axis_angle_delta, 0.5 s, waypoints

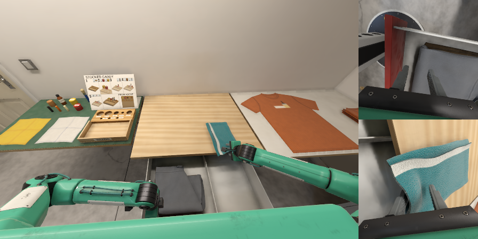R 527 -356 177, 58 1 -81, 81 1 58, 48. L 239 99 146, -8 -5 -100, 100 0 -8, 42. Base. Camera 135 -6 877, 70 -4 -71, -6 -100 0

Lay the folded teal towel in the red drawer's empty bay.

right position: 0.2 0.0 -0.4; rotation: 0.56 0.83 0.02 0.2; gripper: 3.4
left position: 0.0 0.0 0.0
base: 0.0 0.0 0.0
